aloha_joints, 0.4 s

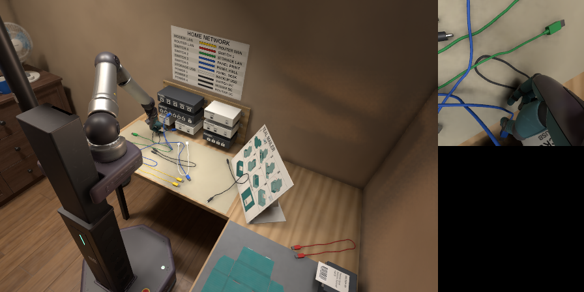R joints -39 73 -24 81 -138 -19 57, 594 151 32, 50 -55 -67, -19 68 -71, 13, tips 15 28 124, 16 67 126, 6 44 75, -10 40 66, -22 39 59. Torso joints 782. Base. Camera -411 -650 997, 71 29 -64, 45 -89 9
[-0.683, 1.275, -0.423, 1.408, -2.414, -0.326, 1.002, 0.13, 0.015, 0.028, 0.124, 0.016, 0.067, 0.126, 0.006, 0.044, 0.075, -0.010, 0.040, 0.066, -0.022, 0.039, 0.059, 0.782, 0.000, 0.000, 0.000]

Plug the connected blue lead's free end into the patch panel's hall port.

[-0.674, 1.277, -0.418, 1.404, -2.413, -0.323, 0.994, 0.13, 0.014, 0.027, 0.124, 0.015, 0.067, 0.126, 0.006, 0.044, 0.075, -0.010, 0.040, 0.066, -0.021, 0.039, 0.059, 0.782, 0.000, 0.000, 0.000]
